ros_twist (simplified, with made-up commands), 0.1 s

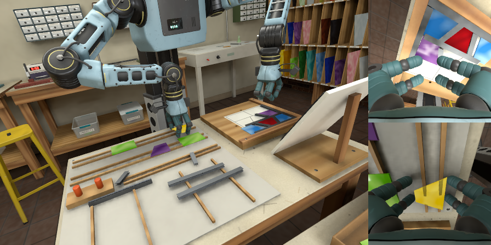R 262 -187 855, 0 0 -100, -96 28 0, 53, tips 19 -35 117, 19 35 118, -19 34 118, -19 -34 117. L 445 97 923, 1 -1 -100, 18 -98 1, 20, tips 19 18 109, 19 -18 109, -19 -18 109, -19 18 109. Base. Camera 818 -554 1211, -74 52 -43, 62 77 -13

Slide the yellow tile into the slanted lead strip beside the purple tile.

right_twist: {linear: {x: 0.000, y: 0.000, z: 0.000}, angular: {x: 0.00, y: 0.00, z: 0.00}}
right_gripper: {position: 0.053}
right_thumb: {thumb_x: 0.000, thumb_y: 0.000, thumb_z: 0.000}
right_index: {index_x: 0.000, index_y: 0.000, index_z: 0.000}
right_middle: {middle_x: 0.000, middle_y: 0.000, middle_z: 0.000}
right_ring: {ring_x: 0.000, ring_y: 0.000, ring_z: 0.000}
left_twist: {linear: {x: 0.000, y: 0.000, z: 0.000}, angular: {x: 0.00, y: 0.00, z: 0.00}}
left_gripper: {position: 0.020}
left_thumb: {thumb_x: 0.000, thumb_y: 0.000, thumb_z: 0.000}
left_index: {index_x: 0.000, index_y: 0.000, index_z: 0.000}
left_middle: {middle_x: 0.000, middle_y: 0.000, middle_z: 0.000}
left_ring: {ring_x: 0.000, ring_y: 0.000, ring_z: 0.000}
cmd_vel: {linear: {x: 0.000, y: 0.000}, angular: {z: 0.00}}
